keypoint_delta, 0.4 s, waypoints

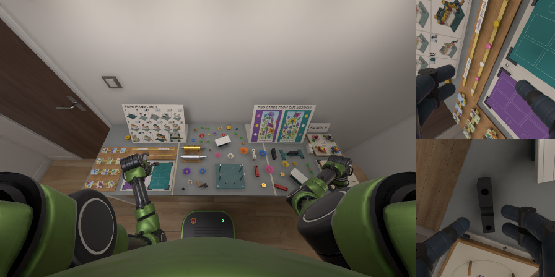R 707 871 220, 9 99 5, -52 0 86, 36, tips 0 -27 145, 12 26 147, -12 26 147. L -371 798 338, -20 73 65, 21 68 -70, 69, tips 0 44 145, 12 -43 147, -12 -43 147. Base. Head 0 57. Camera 938, 0 84 54, 100 0 0

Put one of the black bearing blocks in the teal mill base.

R498538501503499496498499504t500500501i500500500m500500500 L500500500501503497499497503t500500500i500500500m500500500 B500500500
